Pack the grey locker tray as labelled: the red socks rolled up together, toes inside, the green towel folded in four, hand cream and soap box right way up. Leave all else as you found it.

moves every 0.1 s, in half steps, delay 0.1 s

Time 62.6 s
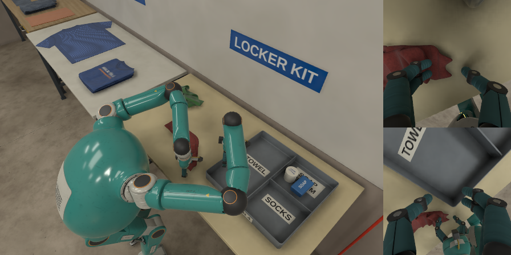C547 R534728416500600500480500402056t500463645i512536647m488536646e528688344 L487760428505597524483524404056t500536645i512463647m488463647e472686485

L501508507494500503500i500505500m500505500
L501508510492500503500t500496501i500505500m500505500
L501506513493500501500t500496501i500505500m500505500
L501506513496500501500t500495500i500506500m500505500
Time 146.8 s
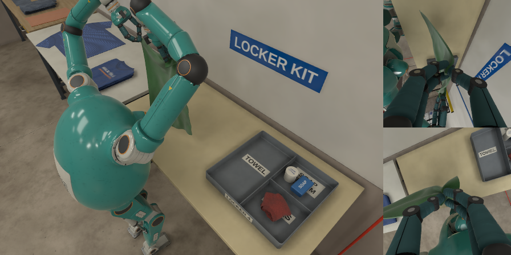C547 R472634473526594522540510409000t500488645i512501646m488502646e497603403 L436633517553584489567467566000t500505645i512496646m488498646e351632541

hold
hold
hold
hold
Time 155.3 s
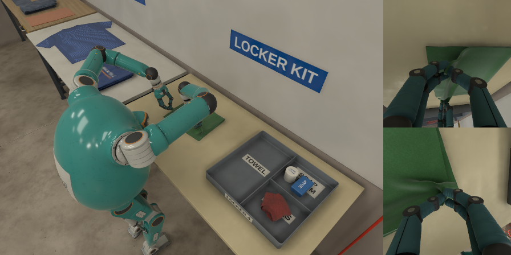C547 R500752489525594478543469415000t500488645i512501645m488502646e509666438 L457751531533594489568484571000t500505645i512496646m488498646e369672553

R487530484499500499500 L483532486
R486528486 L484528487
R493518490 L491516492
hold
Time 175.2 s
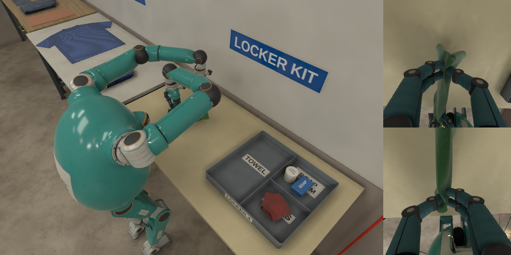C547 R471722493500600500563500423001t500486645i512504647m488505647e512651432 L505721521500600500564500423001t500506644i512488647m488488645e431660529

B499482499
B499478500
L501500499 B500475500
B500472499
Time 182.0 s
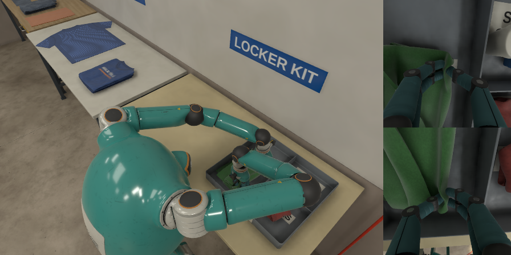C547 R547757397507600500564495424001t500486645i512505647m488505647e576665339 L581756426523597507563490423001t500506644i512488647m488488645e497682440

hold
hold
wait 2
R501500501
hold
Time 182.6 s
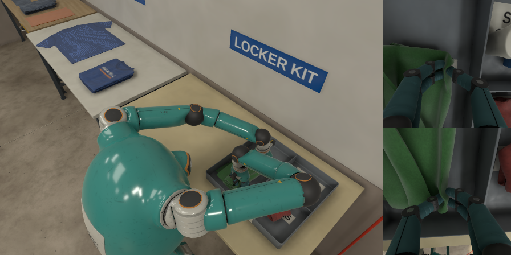C547 R547757397507600499564495424001t500486645i512505647m488505647e576665340 L581756426523597507563490423001t500506644i512488647m488488645e497682440

hold
hold
R490478510 L492478511499500501500
R482454521 L483454523497500506500
R476440530501500501500 L477438531499500507500
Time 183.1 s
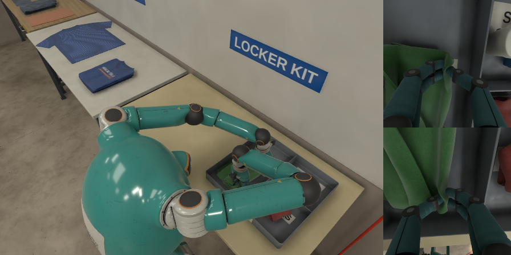C547 R546755398506600499564495424001t500486645i512505647m488505647e576664340 L580755427523597506563490423001t500506644i512488647m488488645e497681442

R470442533500500503500e490464527 L473440533499502507500
R472446534 L472446534497500508500
R472454534500500503500 L473454535497500508500
R472458534 L472458534499500507500
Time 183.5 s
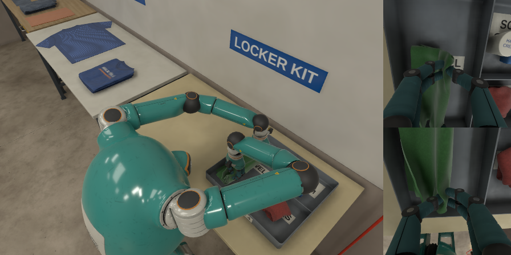C547 R540743405506600500565496424001t500486645i512505647m488505647e573657346 L575742434518598505564492423001t500506644i512488647m488488645e494673451

R473458533500500503500 L473458533500500506500
R475464528 L476464530497500506500
R479472524 L480472526
R489484514 L489484514500500503500
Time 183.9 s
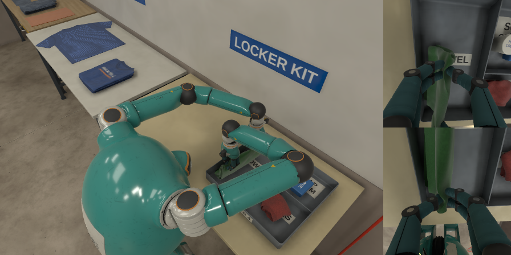C547 R534734412504600500565497424001t500486645i512504647m488505647e571653352 L569733441513599504564494423001t500506644i512488647m488488645e490668458

R496494504
L500500500
hold
hold
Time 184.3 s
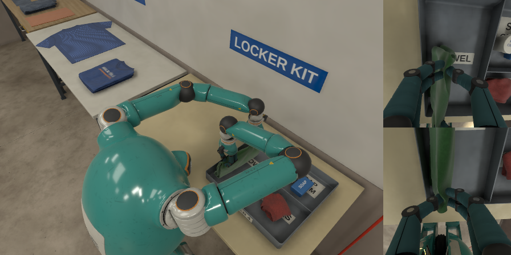C547 R533732414504600500564497424001t500486645i512504647m488505647e570653354 L567731442512599503564495423001t500506644i512488647m488488645e489666460

hold
hold
hold
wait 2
R513512484 L513514484
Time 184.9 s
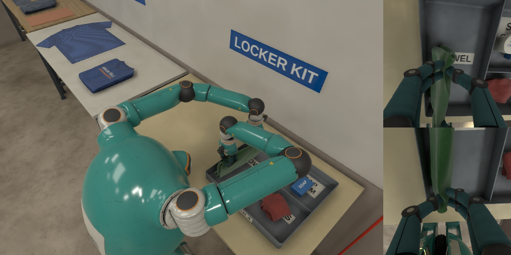C547 R533732414504600500564497424001t500486645i512504647m488505647e570653354 L567731443512599504564495423001t500506644i512488647m488488645e489666460

R527526470 L525528469500500497500
R532536462 L531536460501500496500
R531538463501500499500 L531536463501500493500
R528540466500500497500 L530540465501500493500
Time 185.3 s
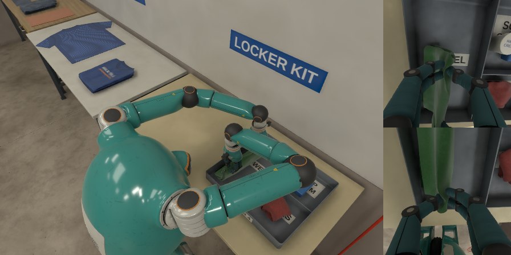C547 R538738407504600500564497424001t500486645i512504647m488505647e572655348 L572737436514599504564494423001t500506644i512488647m488488645e492669454

R528544469 L527544467501500493500
R525544472500500497500e507514476 L524544470501500493500
R521544473 L521544473503500494500
R517540480 L516540479503500494500
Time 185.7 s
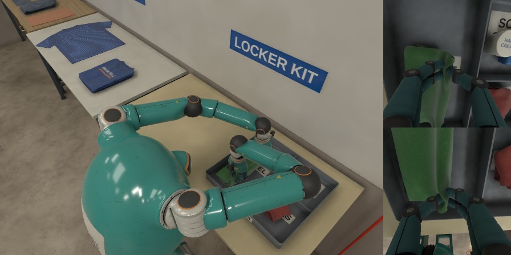C547 R544747401506600500564496424001t500486645i512504647m488505647e575659342 L578747430519598505564492423001t500506644i512488647m488488645e496675446

R513538484 L513538484501500493500
R510534490500500497500 L511536489
R508532491 L507532490501500496500
R504520493 L504520493
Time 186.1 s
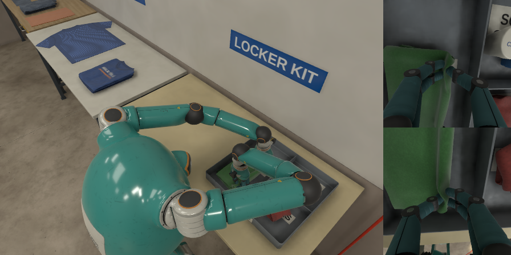C547 R547755398507600499564495424001t500486645i512505647m488505647e575663339 L581755426522597506563490423001t500506644i512488647m488488645e497680440

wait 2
R499502501
Rt500527485i500477487 Lm500517492
Rt500519490i500486491m500487492 Lt500485491i500515492m500511495
Rt500503497i500504497m500504497 Lt500503499i500501498m500499500
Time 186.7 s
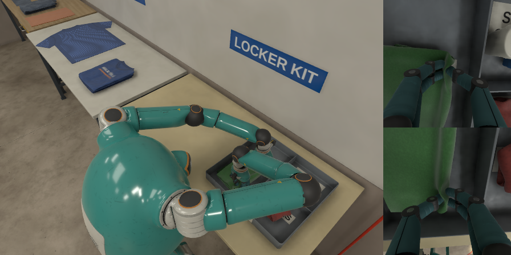C547 R547757397507600500564495424001t500486645i512505647m488505647e576665339 L581756426523597507563490423001t500506644i512488647m488488645e497682438

Rt500491500i500517499m500516499 Lt500516501i500490499m500490501
Rt500488501i500517500m500517500 Lt500518502i500489500m500489502
Rt500487502i500516500m500516500 Lt500517501i500488500m500488501
Rt500491501i500507500m500508500 Lt500508500i500494500m500491501
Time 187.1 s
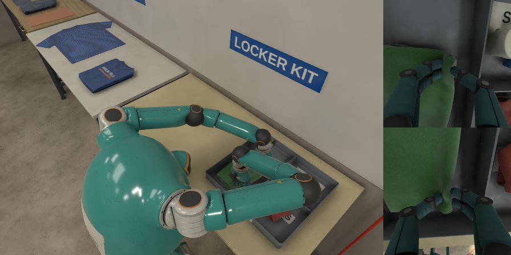C547 R547757397507600499564495424019t500481644i512517646m488517646e576665339 L581756426523597507563490423019t500518645i512482646m488482646e497682438

Rt500494501i500502500m500502500 Lt500501500i500499500m500493501
R500496500i500499500 L499496501
R500474500 L499474501
R499446501t500499500m500499500 L500448503m500498500
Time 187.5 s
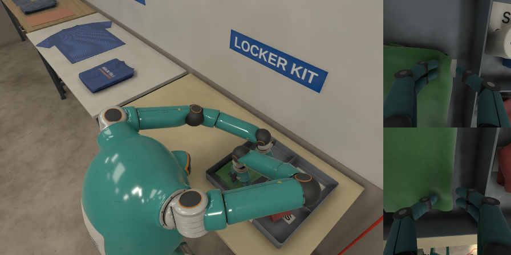C547 R547757397507600499564495424035t500472646i512524646m488524646e576665339 L581756426523597507563490423033t500525645i512476646m488474647e497682439

R496422507t500503499 L496422507499500501500m500502500
R490408510t500504499e493442496 L489408511497500506500m500504499
R484404518500500503500e490440504 L484402518497500508500
R480404526t500502500 L480404526497500511500m500503500
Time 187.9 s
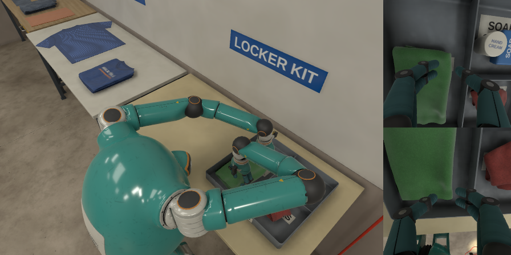C547 R546741398507600500564495424033t500474645i512523646m488524646e575656337 L580741427522597506564491423031t500524645i512477646m488474647e496673444

R476408527499500504500 L477408528497500511500
R475406528499500504500 L477406531497502511500
R475410528499500504500 L476410530497502511500
R477418526500500503500 L479418527497500511500
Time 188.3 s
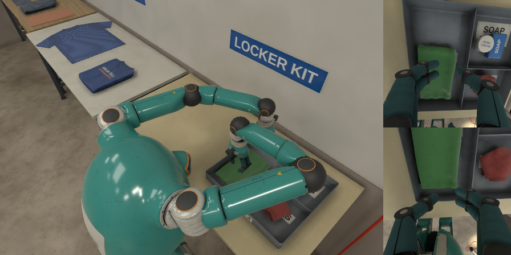C547 R541721404504600500564497424031t500475645i512523646m488523646e572645340 L575720433514599504564494423030t500524645i512477646m488477647e495661449

R483436520500500503500 L486436520499500510500
R490458513500500503500 L490458513499500507500
R496480507e494486503 L494482506
hold
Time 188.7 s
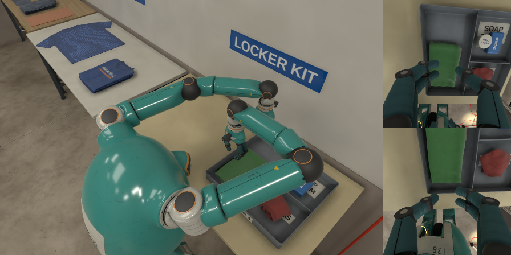C547 R537707409502600500564498423031t500475645i512523646m488523646e570639343 L572706438508600502564497423030t500524645i512477646m488477647e494654448

L500500500
hold
hold
hold
